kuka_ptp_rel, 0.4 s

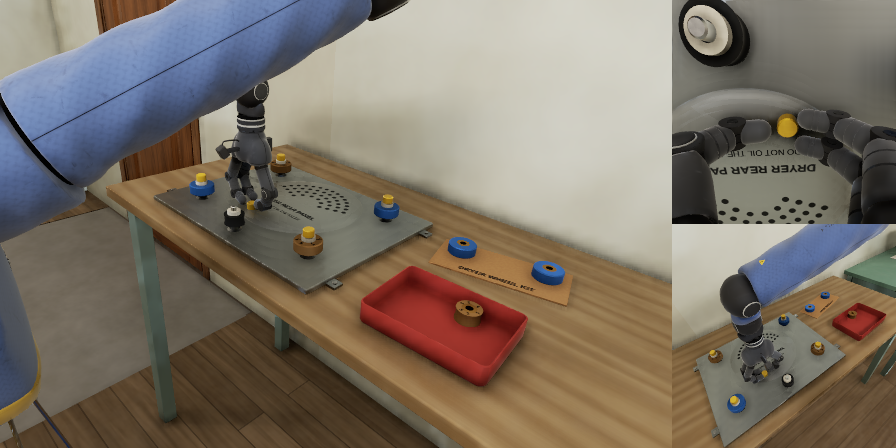R joints 117 12 -110 109 -68 20 96, 657 86 15, 1 1 -100, -1 100 1, 25, tips 0 -25 159, 15 23 160, -15 23 160. Torso joints 514. Base. Camera 140 -768 466, 60 66 -45, 76 -65 6

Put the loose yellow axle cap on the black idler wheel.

PTP_REL {A1 -0.38, A2 -0.04, A3 -0.15, A4 0.01, A5 0.11, A6 -0.43, A7 0.01}
GRIP(10.8)
SET_thumb({thumb_x 0.0, thumb_y 2.6, thumb_z 0.0})
SET_index({index_x 0.0, index_y -4.5, index_z 0.0})
SET_middle({middle_x 0.0, middle_y -4.3, middle_z 0.1})
